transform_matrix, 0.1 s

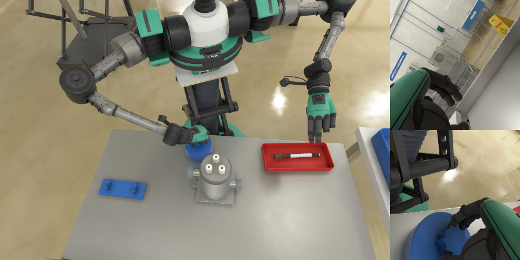R 318 -135 76, -1 0 -100, -42 91 1, 35, tips 16 23 124, 25 72 125, 6 73 125, -10 40 58, -21 40 53. L 516 222 251, 58 0 -82, -68 56 -48, 32, tips 15 -23 125, 24 -70 125, 6 -70 125, -10 -40 66, -22 -39 59. Base. Camera 775 -201 870, -55 8 -83, 26 96 -8
right matrix: -0.909 -0.417 -0.008 0.318 -0.417 0.909 0.002 -0.135 0.006 0.005 -1.000 0.076; gripper: 0.035; thumb: 0.016 0.023 0.124; index: 0.025 0.072 0.125; middle: 0.006 0.073 0.125; ring: -0.010 0.040 0.058; little: -0.021 0.040 0.053
left matrix: -0.457 -0.677 0.578 0.516 -0.828 0.561 0.002 0.222 -0.326 -0.477 -0.816 0.251; gripper: 0.032; thumb: 0.015 -0.023 0.125; index: 0.024 -0.070 0.125; middle: 0.006 -0.070 0.125; ring: -0.010 -0.040 0.066; little: -0.022 -0.039 0.059
base: 0.000 0.000 0.000

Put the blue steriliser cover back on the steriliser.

right matrix: -0.886 -0.464 -0.008 0.318 -0.464 0.886 0.002 -0.135 0.006 0.005 -1.000 0.080; gripper: 0.020; thumb: 0.017 0.046 0.118; index: 0.023 0.059 0.122; middle: 0.006 0.061 0.121; ring: -0.010 0.041 0.057; little: -0.021 0.041 0.052
left middle: 0.006 -0.071 0.125; ring: -0.010 -0.040 0.065; little: -0.021 -0.039 0.060
